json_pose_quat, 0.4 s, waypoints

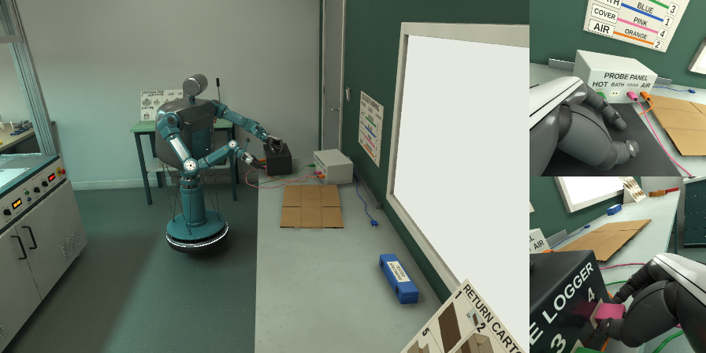R 667 -82 54, 68 44 -59, 55 -84 2, 9, tips 14 31 124, 16 64 126, 7 45 63. L 732 -11 133, 46 -72 -51, -85 -53 -2, 9, tips 18 -31 124, 17 -65 125, 7 -44 73. Base. Camera 1735 -1848 867, -47 79 -39, 87 49 -5
{"right": {"position": [0.667, -0.082, 0.054], "rotation": [0.123, -0.853, -0.258, -0.437], "gripper": 0.009, "thumb": [0.014, 0.031, 0.124], "index": [0.016, 0.064, 0.126], "middle": [0.007, 0.045, 0.063]}, "left": {"position": [0.732, -0.011, 0.133], "rotation": [0.233, 0.758, -0.426, 0.435], "gripper": 0.009, "thumb": [0.018, -0.031, 0.124], "index": [0.017, -0.065, 0.125], "middle": [0.007, -0.044, 0.073]}, "base": [0.000, 0.000, 0.000]}

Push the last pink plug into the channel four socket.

{"right": {"position": [0.666, -0.084, 0.053], "rotation": [0.124, -0.853, -0.259, -0.436], "gripper": 0.008, "thumb": [0.014, 0.030, 0.124], "index": [0.017, 0.065, 0.126]}, "left": {"position": [0.728, -0.003, 0.145], "rotation": [0.234, 0.766, -0.424, 0.422], "gripper": 0.019, "thumb": [0.015, -0.022, 0.125], "index": [0.015, -0.071, 0.125]}}
